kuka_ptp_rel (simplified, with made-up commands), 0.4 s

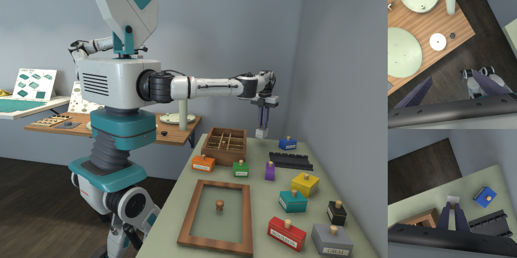R joints 89 41 -86 53 86 -87 15, 622 -387 99, 10 0 -99, -5 -100 0, 15. L joints 141 66 -114 113 -63 104 -134, 360 320 276, 0 0 -100, 0 -100 0, 128. Torso joints 325. Camera -531 -839 480, 74 59 -32, 62 -78 2

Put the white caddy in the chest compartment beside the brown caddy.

R: PTP_REL {A1 5.46, A2 8.71, A3 1.07, A4 17.94, A5 0.50, A6 -7.98, A7 24.51}
R: GRIP(0.0)
L: PTP_REL {A1 -0.05, A2 -0.05, A3 -0.02, A4 -0.01, A5 -0.02, A6 -0.05, A7 0.01}
